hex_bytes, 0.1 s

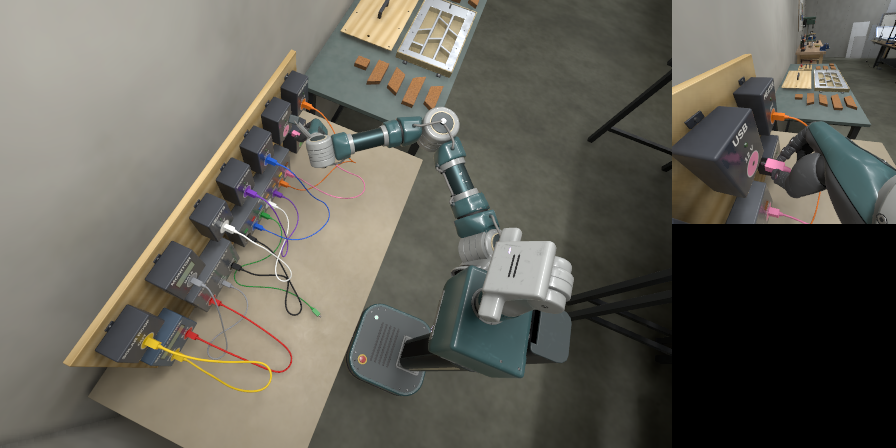R -38 894 692, -54 78 32, 50 -1 86, 2, tips 17 35 124, 18 58 126, 7 46 63, -11 44 55, -22 42 50. Base. Camera 1211, 8 91 40, 100 -9 0

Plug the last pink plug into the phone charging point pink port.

8177FE80C8197D47DDFFF800800800800800800800800800800800800800800800800800800
